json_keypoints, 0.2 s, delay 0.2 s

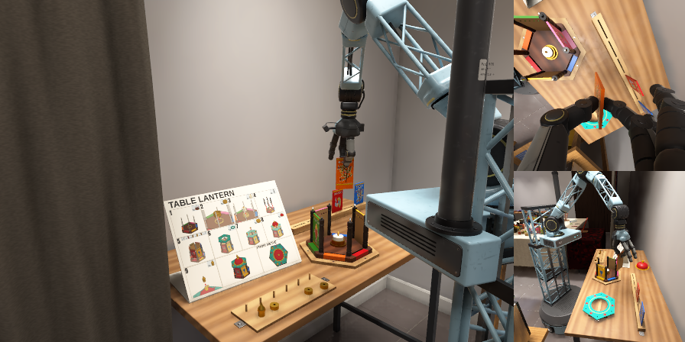R 733 -25 1101, 8 -1 -100, 98 -17 8, 0, tips 0 -12 175, 30 95 177, 0 11 177, -30 95 176. Base. Camera -551 699 1377, 94 -26 -21, -27 -96 -2
{"arm": {"points": [722.8, -24.2, 1220.2, 722.7, -23.4, 1099.8, 742.4, -26.7, 1101.4], "thumb": [0.0, -11.9, 175.3], "index": [30.3, 94.8, 176.6], "middle": [0.0, 11.0, 177.2], "ring": [-30.3, 95.2, 176.3]}, "base": [0.0, 0.0, 0.000]}

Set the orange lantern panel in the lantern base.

{"arm": {"points": [635.1, 38.6, 1211.4, 634.1, 39.1, 1091.0, 653.4, 32.7, 1092.5], "thumb": [0.0, -2.6, 171.1], "index": [30.3, 94.7, 176.7], "middle": [0.0, -2.7, 171.1], "ring": [-30.3, 94.8, 176.5]}, "base": [0.1, 0.0, 0.000]}
